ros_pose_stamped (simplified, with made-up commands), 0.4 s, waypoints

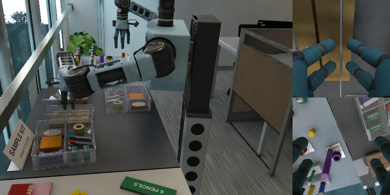R 271 -389 1061, 0 0 -100, 17 98 0, 90, tips 19 -53 131, 19 53 131, -19 53 131, -19 -53 131. L 470 -14 858, 0 0 -100, 20 -98 0, 14, tips 19 15 131, 19 -16 131, -19 -15 131, -19 15 131. Base. Camera 84 1127 1451, 3 -91 -42, -100 -5 4
right_pose: {position: {x: 0.2709, y: -0.3892, z: 1.0609}, orientation: {x: -0.087, y: -0.996, z: 0.000, w: 0.002}}
right_gripper: {position: 0.0902}
right_thumb: {thumb_x: 0.0186, thumb_y: -0.0531, thumb_z: 0.1311}
right_index: {index_x: 0.0186, index_y: 0.0534, index_z: 0.1310}
right_middle: {middle_x: -0.0186, middle_y: 0.0534, middle_z: 0.1312}
right_ring: {ring_x: -0.0186, ring_y: -0.0533, ring_z: 0.1313}
left_pose: {position: {x: 0.4702, y: -0.0142, z: 0.8579}, orientation: {x: 0.995, y: 0.099, z: -0.001, w: 0.000}}
left_gripper: {position: 0.0143}
left_thumb: {thumb_x: 0.0187, thumb_y: 0.0150, thumb_z: 0.1309}
left_index: {index_x: 0.0186, index_y: -0.0155, index_z: 0.1308}
left_middle: {middle_x: -0.0186, middle_y: -0.0153, middle_z: 0.1311}
left_ring: {ring_x: -0.0186, ring_y: 0.0149, ring_z: 0.1310}
base: {forward: 0.0000, left: 0.0000, turn_left: 0.000}

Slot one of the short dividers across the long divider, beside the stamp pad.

right_pose: {position: {x: 0.2710, y: -0.3893, z: 1.0609}, orientation: {x: -0.087, y: -0.996, z: 0.000, w: 0.002}}
right_thumb: {thumb_x: 0.0186, thumb_y: -0.0533, thumb_z: 0.1310}
right_middle: {middle_x: -0.0186, middle_y: 0.0533, middle_z: 0.1312}
right_ring: {ring_x: -0.0186, ring_y: -0.0540, ring_z: 0.1312}
left_pose: {position: {x: 0.4702, y: -0.0143, z: 0.8578}, orientation: {x: 0.995, y: 0.099, z: -0.001, w: 0.000}}
left_gripper: {position: 0.0013}
left_thumb: {thumb_x: 0.0187, thumb_y: 0.0066, thumb_z: 0.1310}
left_index: {index_x: 0.0186, index_y: -0.0092, index_z: 0.1308}
left_middle: {middle_x: -0.0186, middle_y: -0.0074, middle_z: 0.1311}
left_ring: {ring_x: -0.0186, ring_y: 0.0070, ring_z: 0.1311}
base: {forward: 0.0002, left: 0.0001, turn_left: 0.000}
